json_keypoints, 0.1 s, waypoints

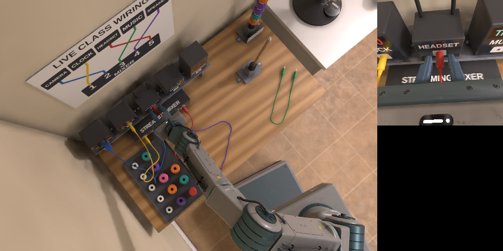R 703 338 131, 79 18 -59, 23 -97 1, 29. Camera 456 333 1206, 13 -7 -99, -45 -89 0
{"arm": {"points": [608.4, 316.5, 201.1, 697.5, 361.9, 130.4, 708.6, 314.7, 130.8]}}

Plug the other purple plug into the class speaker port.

{"arm": {"points": [578.4, 308.1, 218.4, 668.4, 353.3, 148.9, 679.2, 306.0, 149.0]}}
